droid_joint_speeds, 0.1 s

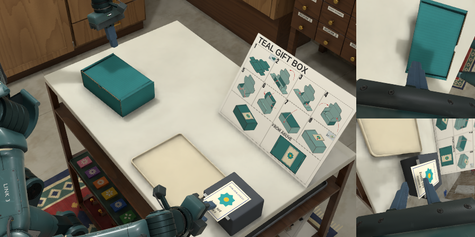R joints 127 130 -120 95 102 -51 -128, 325 -625 82, 79 7 -61, 62 -9 78, 34. L joints 99 16 -102 66 112 -74 -45, 564 32 148, 0 -26 -97, -100 2 -1, 0. Torso joints 353. Base. Camera -211 -1088 1108, 49 52 -70, 72 -70 -1

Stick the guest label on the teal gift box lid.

[0.02, -0.13, -0.05, -0.03, -0.03, 0.08, 0.14, 1.00, 0.00, -0.01, 0.00, -0.02, 0.00, -0.01, -0.01, 1.00, -0.002, 0.000, 0.000, 0.00]
